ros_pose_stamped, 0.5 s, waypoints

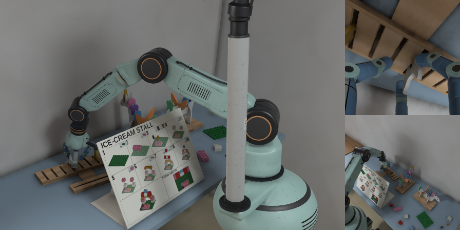R 613 253 47, 24 -5 -97, 19 98 -1, 40, tips 0 -25 145, 27 14 146, -26 13 146. Base. Camera -544 1040 900, 59 -69 -42, -74 -67 6
pose: {position: {x: 0.6126, y: 0.2528, z: 0.0472}, orientation: {x: 0.095, y: 0.987, z: -0.015, w: 0.125}}
gripper: {position: 0.0402}
thumb: {thumb_x: 0.0000, thumb_y: -0.0248, thumb_z: 0.1454}
index: {index_x: 0.0270, index_y: 0.0138, index_z: 0.1463}
middle: {middle_x: -0.0262, middle_y: 0.0130, middle_z: 0.1461}
base: {forward: 0.0000, left: 0.0000, turn_left: 0.000}

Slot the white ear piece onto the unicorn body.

pose: {position: {x: 0.6022, y: 0.1153, z: 0.1693}, orientation: {x: 0.085, y: 0.988, z: -0.016, w: 0.124}}
gripper: {position: 0.0255}
thumb: {thumb_x: 0.0000, thumb_y: -0.0245, thumb_z: 0.1453}
index: {index_x: 0.0206, index_y: 0.0122, index_z: 0.1447}
middle: {middle_x: -0.0203, middle_y: 0.0118, middle_z: 0.1447}
